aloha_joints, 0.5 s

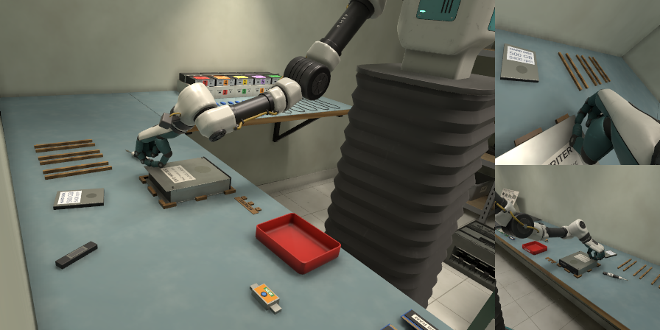R joints 30 9 47 -32 -59 73, 558 -416 835, 3 -5 -100, 44 -90 6, 0, tips 18 38 105, 19 52 108, 7 44 67, -9 40 60, -21 38 54. Torso joints 456. Base. Camera 978 338 1226, -66 -64 -40, -72 68 9
[0.529, 0.155, 0.815, -0.552, -1.037, 1.272, 0.00, 0.018, 0.038, 0.105, 0.019, 0.052, 0.108, 0.007, 0.044, 0.067, -0.009, 0.040, 0.060, -0.021, 0.038, 0.054, 0.456, 0.000, 0.000, 0.000]

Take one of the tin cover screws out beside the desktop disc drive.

[0.429, 0.214, 0.986, -0.319, -0.895, 0.855, 0.00, 0.018, 0.041, 0.104, 0.020, 0.050, 0.105, 0.007, 0.044, 0.067, -0.010, 0.040, 0.059, -0.020, 0.038, 0.054, 0.456, 0.000, 0.000, 0.000]
